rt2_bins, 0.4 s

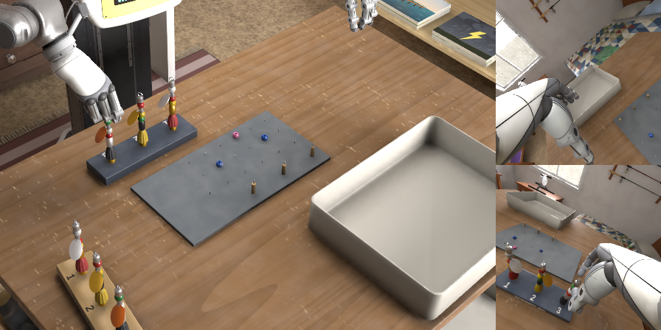R 541 -306 148, 0 21 -98, 99 13 2, 14, tips 16 30 122, 18 72 124, 7 47 80, -11 44 71. L 678 134 323, 0 0 -100, -100 0 0, 104, tips 9 10 133, 25 -112 135, 6 -113 135, -11 -113 131. Camera 1686 -809 1203, -58 43 -69, 56 83 5

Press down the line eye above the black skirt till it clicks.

0 129 125 142 103 124 128 222 128 128 128 128 128 128 128 128 128 128 128 128 128 128 128 128 128 128 0 128 128 128 128 128 128 128 128 128 128 128 128
